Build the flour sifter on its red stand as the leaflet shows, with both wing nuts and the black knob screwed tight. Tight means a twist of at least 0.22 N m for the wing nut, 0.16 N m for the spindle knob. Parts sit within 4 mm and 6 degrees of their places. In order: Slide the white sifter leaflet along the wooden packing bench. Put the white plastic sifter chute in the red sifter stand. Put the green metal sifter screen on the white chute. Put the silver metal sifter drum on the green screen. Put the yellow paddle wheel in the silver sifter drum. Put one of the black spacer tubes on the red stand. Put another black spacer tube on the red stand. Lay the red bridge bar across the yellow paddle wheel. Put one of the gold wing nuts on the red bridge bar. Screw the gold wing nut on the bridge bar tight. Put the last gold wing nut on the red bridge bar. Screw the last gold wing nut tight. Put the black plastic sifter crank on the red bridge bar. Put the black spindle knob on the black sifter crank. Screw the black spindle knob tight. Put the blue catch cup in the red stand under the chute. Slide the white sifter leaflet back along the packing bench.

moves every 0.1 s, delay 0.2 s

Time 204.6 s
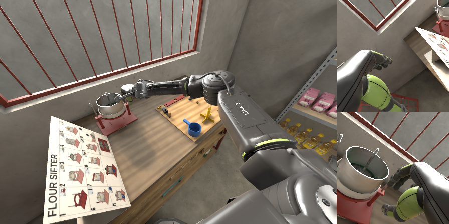C543 R448606392475593528444462574036t515522625i524572626m507573625r490540566l479539560e544552333 L384557271500600501557501418096t515512623i521394624m504394625r487393622l472396602e369554196 E475542

R546506505496504498500e531495498
R545505505497503498500e529494497
R545506505496503497500e530496495
R544504505496504498500e527497495
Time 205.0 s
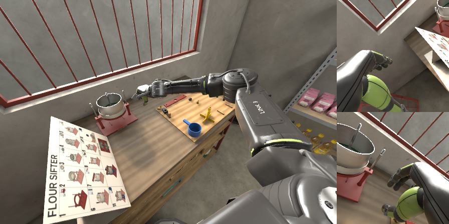C543 R468609394479595525447468578036t515522625i524572626m507573625r490540566l479539560e558549333 L384557271500600500557500418096t515512623i521394624m504394625r487393622l472396602e369554196 E475542

R545505505496504498500
R544505505497503498500
R545506505497503497500
R544505505496504497500
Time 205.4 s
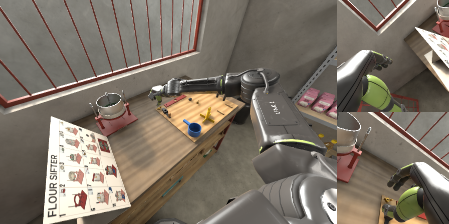C543 R484611396483596521450473582036t515522625i524572626m507573625r490540566l479539560e568549330 L384558271500600501557501418096t515512623i521394624m504394625r487393622l472396602e369554195 E475542

R545505505496504498500e523495490
R545505505496504498500e521495490
R544505505497503498500e520498490
R544505505497503498500
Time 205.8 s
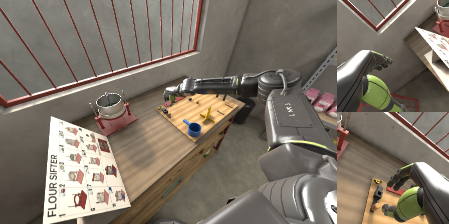C543 R504614398487598517454479586036t515522625i524572626m507573625r490540566l479539560e579548326 L384557271500600500557500418096t515512623i521394624m504394625r487393622l472396602e369554195 E475542

R545505505496504498500
R545506505496504497500
R544505505496504497500
R544505505497504498500
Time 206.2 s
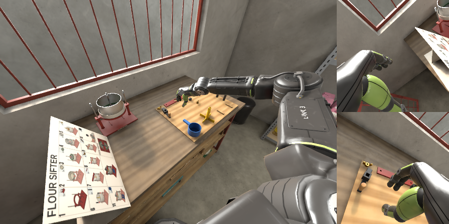C543 R525617400492599512458486590036t515522625i524572626m507573625r490540566l479539560e590548321 L384557271500600500557501418096t515512623i521394624m504394625r487393622l472396602e369554196 E475542

R543505505497503498500
R544505505497503498500
R544505505496504498500
R545505505496504498500
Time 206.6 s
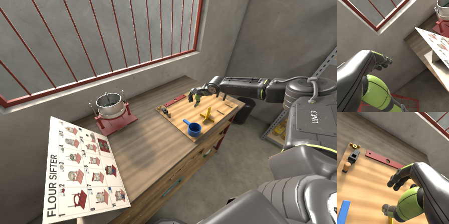C543 R544620402495600507463492592036t515522625i524572626m507573625r490540566l479539560e596550316 L383557271500600500557501418096t515512623i521394624m504394625r487393622l472396602e369554196 E475542

R543505505497503497500
R542505505497503497500
R534503504497503498500
R525502503498503499500
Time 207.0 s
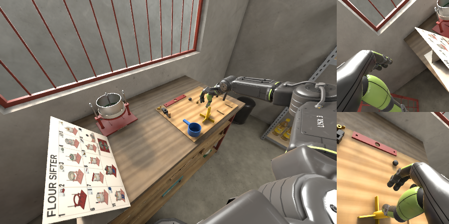C543 R563622404499600501468498595036t515522625i524572626m507573625r490540566l479539560e599553314 L383557271500600500557501418096t515512623i521394624m504394625r487393622l472396602e368554196 E475542

R513501501
hold
hold
hold
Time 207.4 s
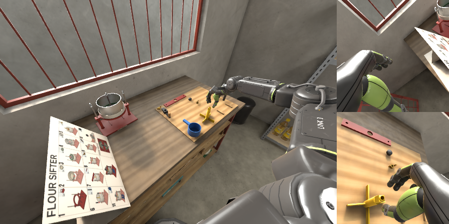C543 R570623405500600499470500595036t515522625i524572626m507573625r490540566l479539560e599554313 L383557271500600500557501418096t515512623i521394624m504394625r487393622l472396602e368554196 E475542

hold
R499498499
R498498499
hold
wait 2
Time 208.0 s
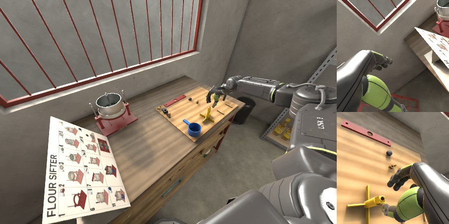C543 R570623405500600500470500595036t515522625i524572626m507573625r490540566l479539560e599553313 L383557271500600500557501418096t515512623i521394624m504394625r487393622l472396602e368554196 E475542

R499503496
R499508495
R500514495
R500517496
R500519498501500500500
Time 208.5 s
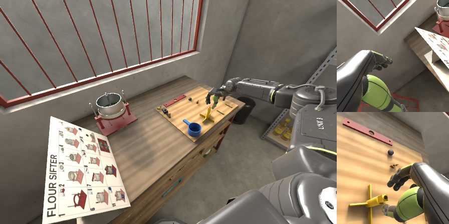C543 R569626404500600500470500595036t515522625i524572626m507573625r490540566l479539560e600554313 L383557271500600500557501418096t515512623i521394624m504394625r487393622l472396602e368554196 E475542

R500518499
R500517499
R499514499
R500509499e495502505
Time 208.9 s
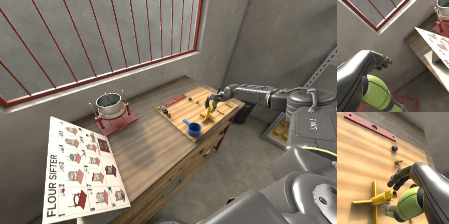C543 R569634404500600500470500595036t515522625i524572626m507573625r490540566l479539560e598557314 L383557271500600500557501418096t515512623i521394624m504394625r487393622l472396602e368554196 E475542

R500505498
hold
hold
hold
